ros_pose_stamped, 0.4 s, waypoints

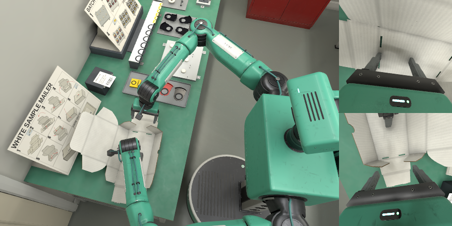R 583 -192 112, 14 13 -98, 99 -4 14, 97. L 602 -2 15, 0 0 -100, -3 -100 0, 80. Base. Camera 425 306 1143, 3 -47 -88, -99 -11 2
right_pose: {position: {x: 0.5832, y: -0.1916, z: 0.1118}, orientation: {x: 0.715, y: 0.692, z: 0.097, w: 0.004}}
right_gripper: {position: 0.0969}
left_pose: {position: {x: 0.6021, y: -0.0017, z: 0.0148}, orientation: {x: -1.000, y: 0.016, z: 0.000, w: 0.001}}
left_gripper: {position: 0.0803}
base: {forward: 0.0000, left: 0.0000, turn_left: 0.000}

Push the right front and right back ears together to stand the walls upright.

right_pose: {position: {x: 0.6058, y: -0.1759, z: 0.1095}, orientation: {x: 0.727, y: 0.686, z: 0.014, w: 0.009}}
right_gripper: {position: 0.1076}
left_pose: {position: {x: 0.5994, y: -0.0004, z: 0.0020}, orientation: {x: -1.000, y: 0.022, z: 0.003, w: 0.001}}
left_gripper: {position: 0.0810}
base: {forward: -0.0001, left: 0.0001, turn_left: 0.001}
